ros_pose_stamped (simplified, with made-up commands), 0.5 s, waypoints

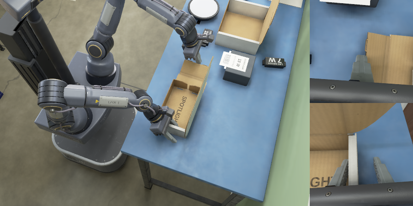R 562 -121 25, 65 -9 -75, 0 -99 12, 47. L 546 239 53, 34 1 -94, -1 -100 -1, 0. Base. Camera 676 -559 1197, -19 41 -89, 93 36 -3
right_pose: {position: {x: 0.5624, y: -0.1210, z: 0.0253}, orientation: {x: 0.936, y: 0.021, z: 0.348, w: 0.056}}
right_gripper: {position: 0.0468}
left_pose: {position: {x: 0.5456, y: 0.2390, z: 0.0530}, orientation: {x: -0.985, y: 0.004, z: -0.174, w: 0.006}}
left_gripper: {position: 0.0000}
base: {forward: 0.0000, left: 0.0000, turn_left: 0.000}

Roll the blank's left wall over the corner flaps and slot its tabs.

right_pose: {position: {x: 0.5631, y: -0.1232, z: 0.0141}, orientation: {x: 0.929, y: 0.022, z: 0.364, w: 0.067}}
left_pose: {position: {x: 0.5455, y: 0.2517, z: 0.0159}, orientation: {x: -0.985, y: 0.005, z: -0.171, w: -0.003}}
left_gripper: {position: 0.0003}
base: {forward: 0.0000, left: -0.0002, turn_left: -0.001}
